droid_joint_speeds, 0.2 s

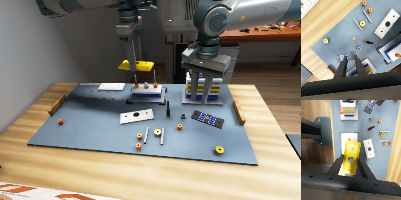R joints 95 44 -86 126 97 -95 1, 481 -189 1050, 0 -1 -100, 99 -14 0, 57. L joints 91 22 -92 96 90 -87 43, 612 58 979, 0 -1 -100, -50 -86 1, 28. Torso joints 736. Base. Camera 1049 -15 1344, -75 -17 -64, -15 98 -9

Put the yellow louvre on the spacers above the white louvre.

[-0.07, -0.13, 0.00, 0.04, -0.07, 0.05, -0.13, 0.64, 0.00, 0.00, 0.00, 0.01, 0.00, 0.00, 0.00, 0.78, 0.000, 0.000, 0.000, 0.00]
